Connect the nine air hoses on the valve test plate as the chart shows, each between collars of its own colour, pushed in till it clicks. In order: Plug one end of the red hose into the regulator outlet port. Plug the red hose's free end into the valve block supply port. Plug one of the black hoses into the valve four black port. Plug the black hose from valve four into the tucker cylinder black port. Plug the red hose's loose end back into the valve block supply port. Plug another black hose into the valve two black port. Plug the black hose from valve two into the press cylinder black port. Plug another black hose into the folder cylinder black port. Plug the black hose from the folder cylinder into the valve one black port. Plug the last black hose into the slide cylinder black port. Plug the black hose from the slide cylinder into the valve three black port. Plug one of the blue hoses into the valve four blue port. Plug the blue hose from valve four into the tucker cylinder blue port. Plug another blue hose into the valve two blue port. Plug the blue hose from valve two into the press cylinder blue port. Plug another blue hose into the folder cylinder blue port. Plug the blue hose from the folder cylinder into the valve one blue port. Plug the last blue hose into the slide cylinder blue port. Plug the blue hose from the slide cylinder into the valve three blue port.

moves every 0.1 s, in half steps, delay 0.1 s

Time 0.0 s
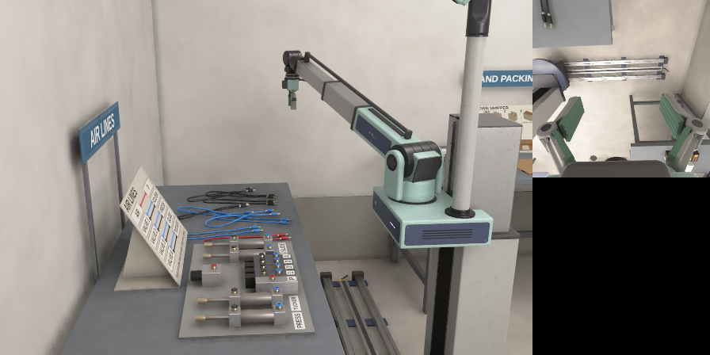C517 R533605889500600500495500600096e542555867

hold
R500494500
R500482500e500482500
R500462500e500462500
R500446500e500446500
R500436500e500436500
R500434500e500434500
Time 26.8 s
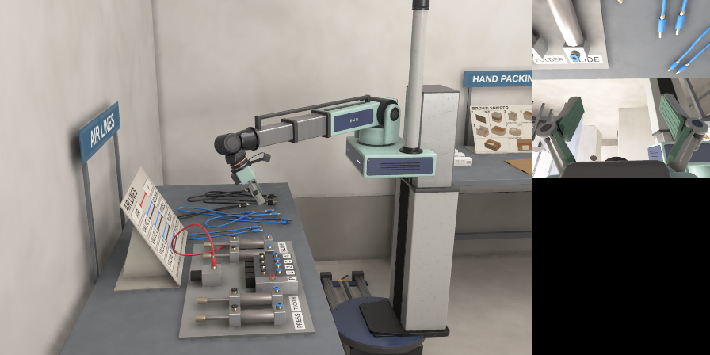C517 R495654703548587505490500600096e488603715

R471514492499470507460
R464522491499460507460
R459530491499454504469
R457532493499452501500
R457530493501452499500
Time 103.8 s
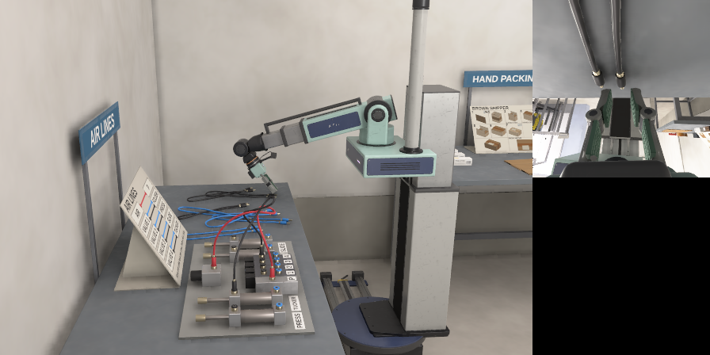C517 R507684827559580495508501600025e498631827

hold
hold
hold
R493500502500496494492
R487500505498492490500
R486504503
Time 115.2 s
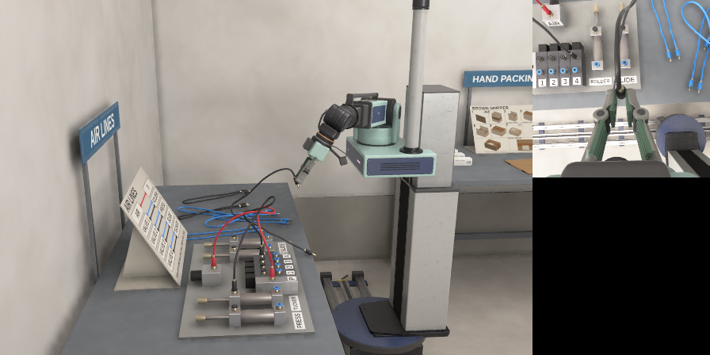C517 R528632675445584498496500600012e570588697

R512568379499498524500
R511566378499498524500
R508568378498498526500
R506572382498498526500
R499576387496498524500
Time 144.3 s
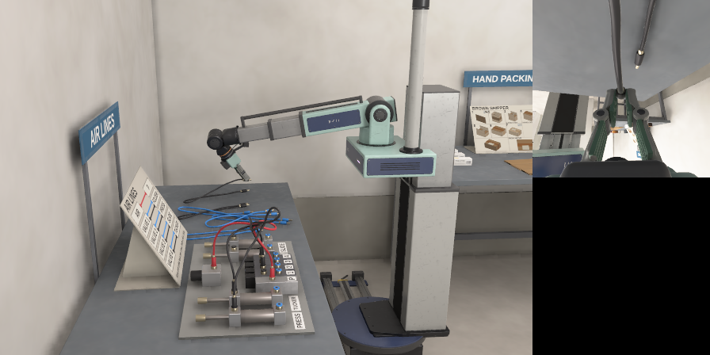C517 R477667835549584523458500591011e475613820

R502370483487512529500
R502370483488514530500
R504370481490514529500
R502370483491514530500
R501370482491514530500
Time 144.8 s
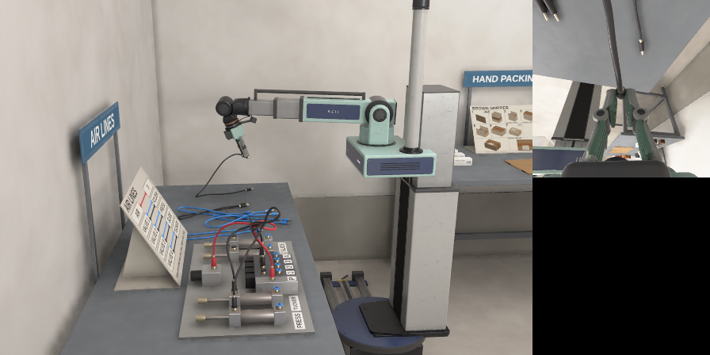C517 R478636831529595510468500595011e486585823

R501370482491514530500
R502370480491514530500
R501370482491514530500
R502368483492514529500
R502368483492514529500
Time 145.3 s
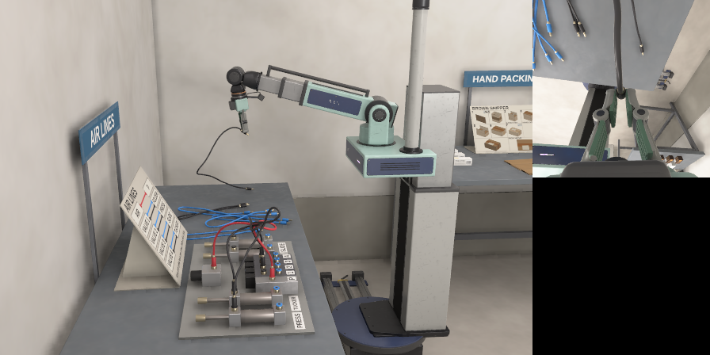C517 R478611827510600503477500597011e498559823

R501368482494512530500
R501370482495512528500
R502370480495514528500
R505370477495514528500
R510372469497514530500
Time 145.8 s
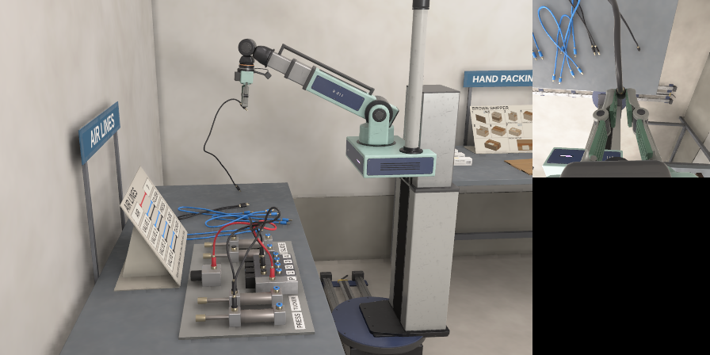C517 R479583824488599499486500599011e509536821

R520386450498512528500
R530402430498510526500
R544430410498506520500
R555456395498504517500
R562478388499502513500
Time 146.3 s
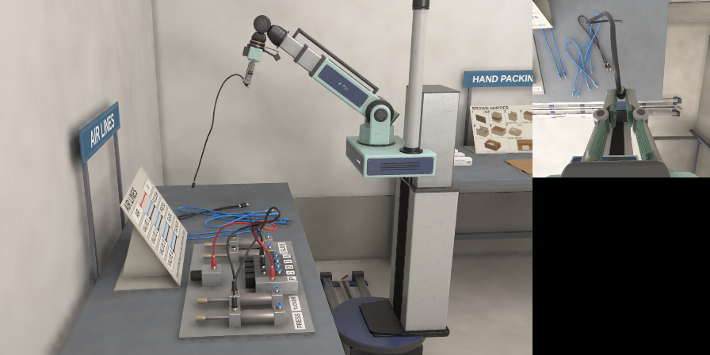C517 R486561808469595499494500600011e524522809

R565490385499502510500
R565498385497500509500
R565500385497500509500
R565502385499500507500
R565502385499500507500
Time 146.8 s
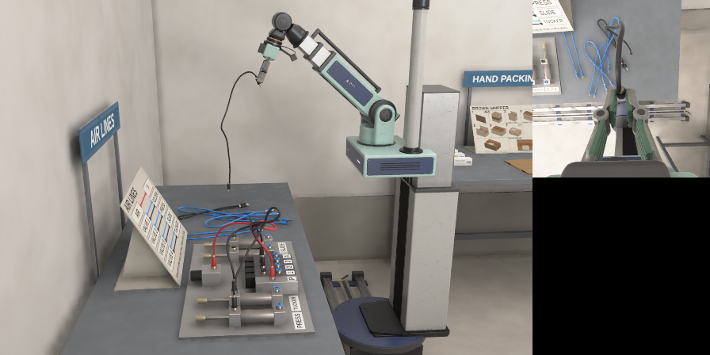C517 R499560786463593499495500600011e540524789

R566506386499500507500
R566512386499498507500
R565520388
R562530388
R562542391499500501500
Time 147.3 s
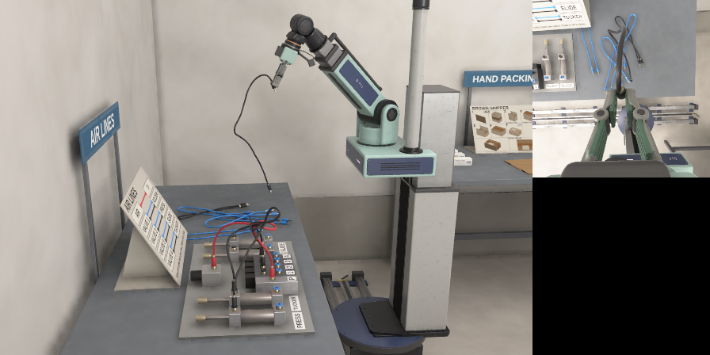C517 R513562762458591498495499600011e554528770

R555556395
R533576407
R506594418
R484608424
R475610424
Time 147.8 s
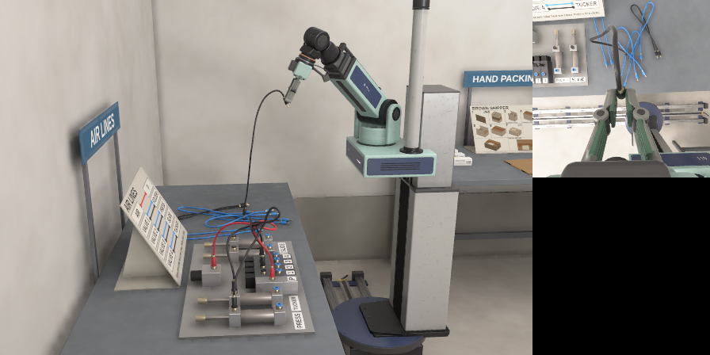C517 R521579740457590499495499600011e560542755

R471610423499500499500
R468606420498500496500
R465602418
R461598413
R458596411
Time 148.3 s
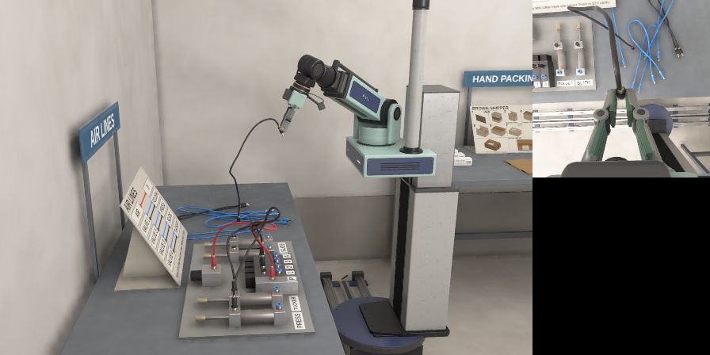C517 R515599724459591499495499600011e553559741

R456596412499498501500
R456596412499496504500
R459598415499496507500
R461600416499494513500
R461602416498492517500
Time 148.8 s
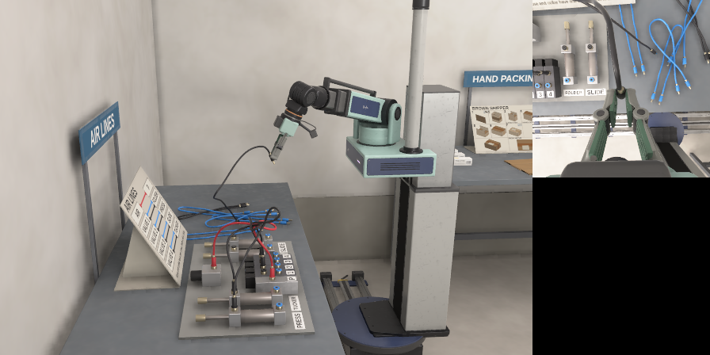C517 R506620706457590498494500600011e546576724

R455598414496490521500
R452594411496490524500
R449590408497490527500
R449588405497488527500
R446588408497488527500
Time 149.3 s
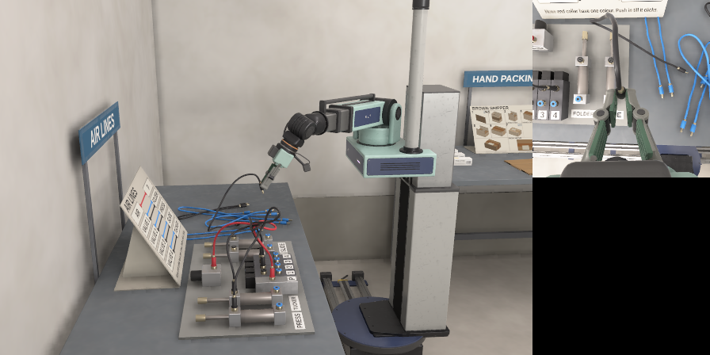C517 R497640687443582493487500599011e544596710

R445590412495488526500
R442588413495490523500
R442584410495494520500
R441576414498496514500
R444568425499500510500
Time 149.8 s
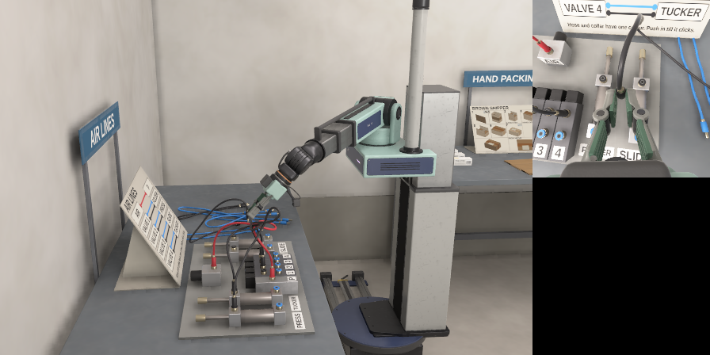C517 R486658668430570486481500598011e538617694

R450556448
R459546470
R474528487
R487514496
hold
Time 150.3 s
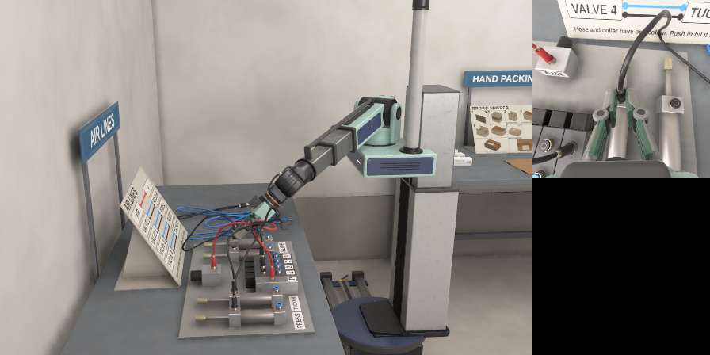C517 R477669658428568486481500598011e532625686

hold
hold
R501504501500500503500
R503510500499500504500
R503514500
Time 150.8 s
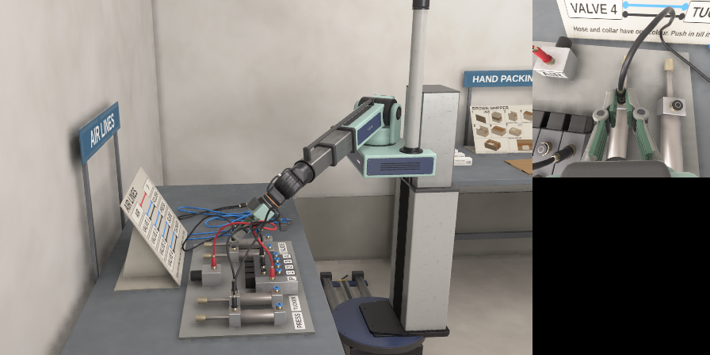C517 R477670659427567486481500598011e532626687

R500514500
R500514500
R500512500
R500512500
hold
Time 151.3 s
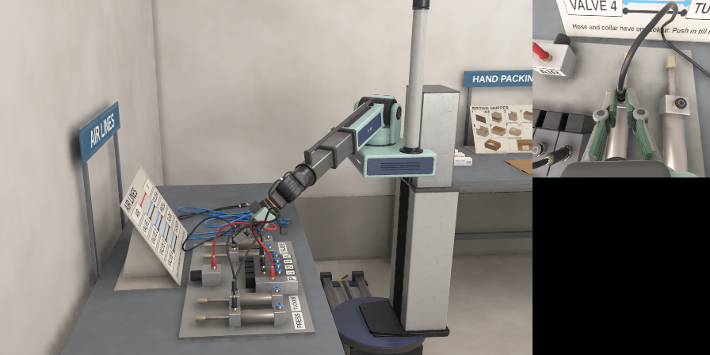C517 R477672659427567486481500598011e533629687

hold
hold
hold
R500510500
R500518500
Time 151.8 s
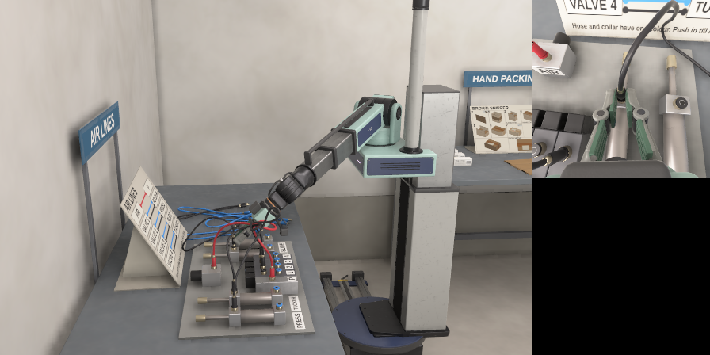C517 R477672659427567486481500598011e533629687

R500524500
R500526500
R500526500
R499524499
R500520500501500496500
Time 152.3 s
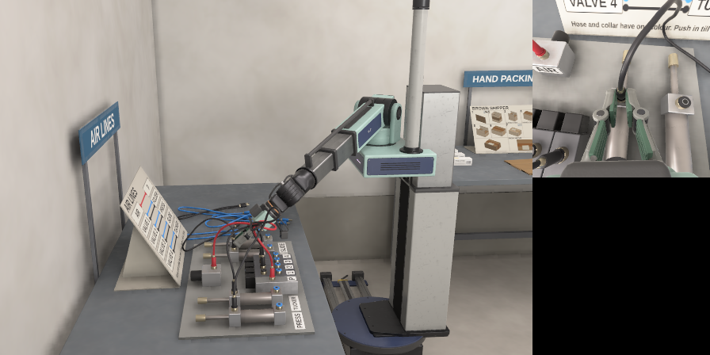C517 R477674659426565485481500598011e533632687

hold
R500508500
R500498500
R500496500
hold
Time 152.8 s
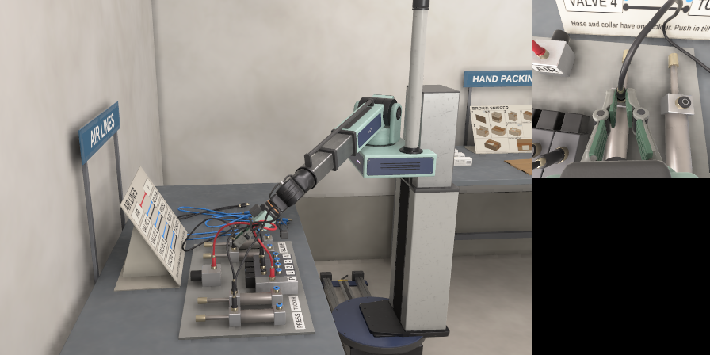C517 R477674659427567486481500598011e533631687

R500496500
hold
hold
R500498500
R500500500500500500514
hold
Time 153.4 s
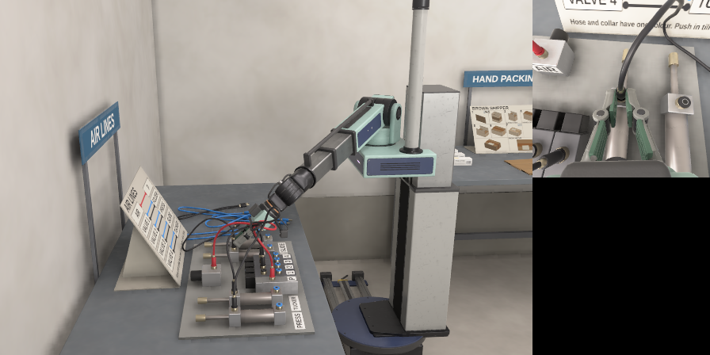C517 R477674658427567486481500598015e532630687

hold
hold
R504498501
R520482502500498500500
R537464502500492500500
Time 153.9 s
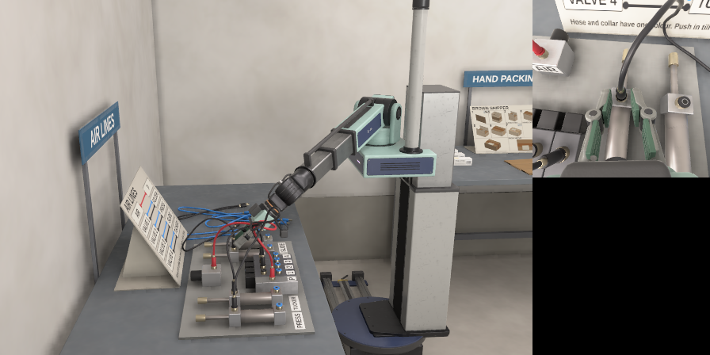C517 R478674659427567486480500598026e533630687

R539458493500480500500
R529464484500466497500
R513476471500458497500
R502484466501454496500
R498490465503454497500
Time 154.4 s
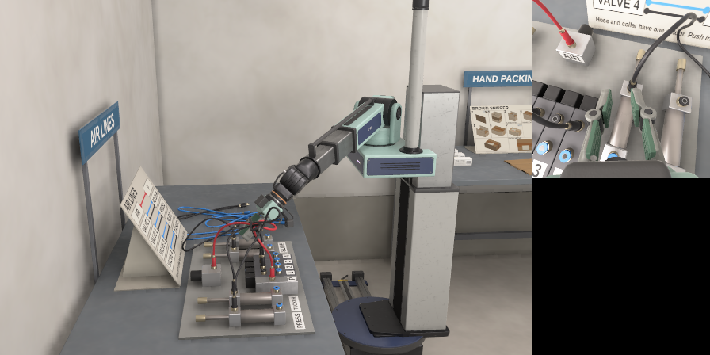C517 R483666654435569468456500590026e535623692

R493492463503452497500
R492492462500452497500
R485494458500454497500
R469500443501460499500
R451508426501466499500
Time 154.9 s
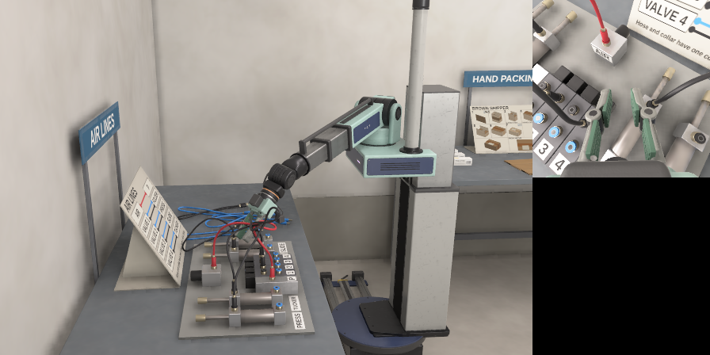C517 R481665646448570451431500572026e526621693

R431518410501478499500
R422524405
R433524420
R450522442
R474514470
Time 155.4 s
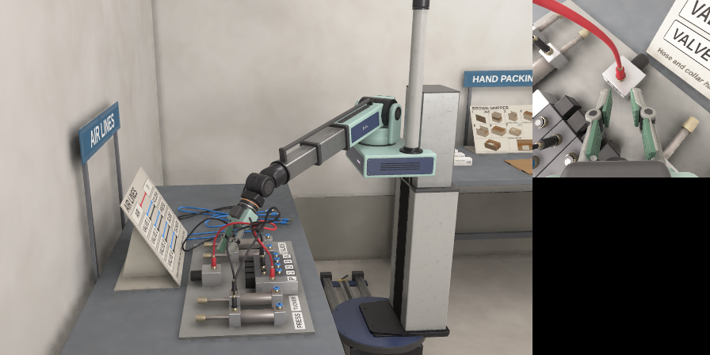C517 R467670629454571447424500565026e509625678

hold
hold
hold
R493504493
R485508483
R481510479
